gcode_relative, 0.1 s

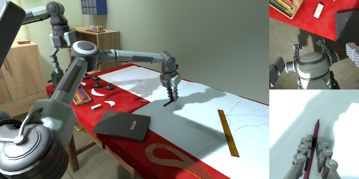R 709 -449 46, 35 -18 -92, -50 -87 -1, 9. L 504 -19 217, 0 -11 -99, 5 -99 11, 116. Camera -100 -441 466, 88 22 -43, 24 -97 1

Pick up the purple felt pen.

T1 G91 G1 X-9.2 Y17.0 Z8.0 A3.2 B-1.3 C4.2 S0.0
T2 G91 G1 X3.5 Y-19.1 Z-10.7 A-5.1 B-0.3 C2.0 S76.0
